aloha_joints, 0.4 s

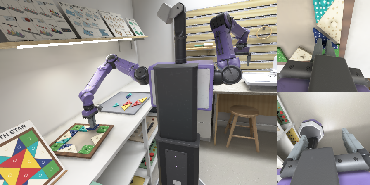R joints 162 -13 -27 98 45 -86 -4, 474 -346 323, 0 0 -100, 0 -100 0, 94. L joints 137 60 -106 115 98 -67 -71, -135 565 55, 0 0 -100, 100 -8 0, 13. Torso joints 709. Base. Camera -834 -142 564, 86 41 -32, 40 -91 -11
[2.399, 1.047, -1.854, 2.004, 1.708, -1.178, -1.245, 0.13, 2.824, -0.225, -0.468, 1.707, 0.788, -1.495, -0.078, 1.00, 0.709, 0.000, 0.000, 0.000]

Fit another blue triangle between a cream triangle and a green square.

[2.407, 1.077, -1.813, 1.995, 1.723, -1.122, -1.280, 0.00, 2.823, -0.224, -0.468, 1.706, 0.788, -1.495, -0.078, 1.00, 0.709, 0.000, 0.000, 0.000]
